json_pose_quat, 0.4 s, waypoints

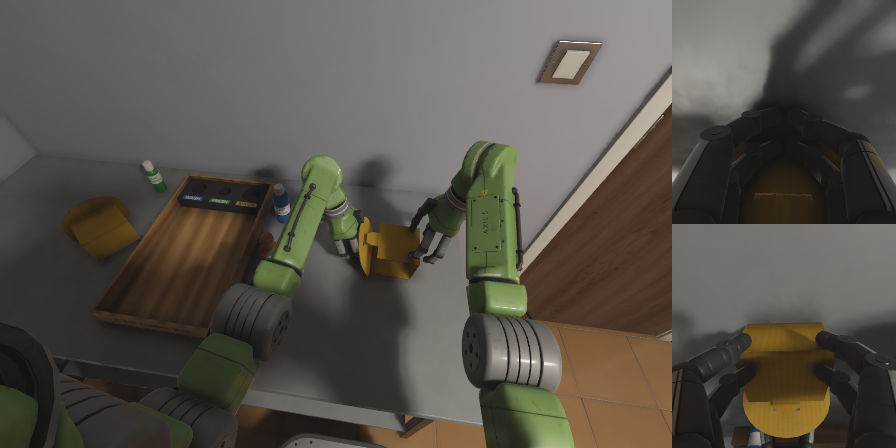R 575 -127 82, 1 28 -96, -100 3 0, 60, tips 18 -38 147, 18 38 147, -18 38 147, -18 -38 147. L 578 21 22, -1 -34 -94, 100 -3 0, 6, tips 18 11 146, 18 -11 146, -18 -11 147, -18 11 146. Base. Camera 111 11 672, 64 9 -76, 14 -99 0
{"right": {"position": [0.575, -0.127, 0.082], "rotation": [0.101, -0.691, 0.709, 0.098], "gripper": 0.060, "thumb": [0.018, -0.038, 0.147], "index": [0.018, 0.038, 0.147], "middle": [-0.018, 0.038, 0.147], "ring": [-0.018, -0.038, 0.147]}, "left": {"position": [0.578, 0.021, 0.022], "rotation": [0.120, 0.706, 0.687, -0.126], "gripper": 0.006, "thumb": [0.018, 0.011, 0.146], "index": [0.018, -0.011, 0.146], "middle": [-0.018, -0.011, 0.147], "ring": [-0.018, 0.011, 0.146]}, "base": [0.000, 0.000, 0.000]}

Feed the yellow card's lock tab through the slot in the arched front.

{"right": {"position": [0.576, -0.119, 0.082], "rotation": [0.101, -0.691, 0.709, 0.097]}, "left": {"index": [0.018, -0.011, 0.147], "ring": [-0.018, 0.011, 0.147]}}
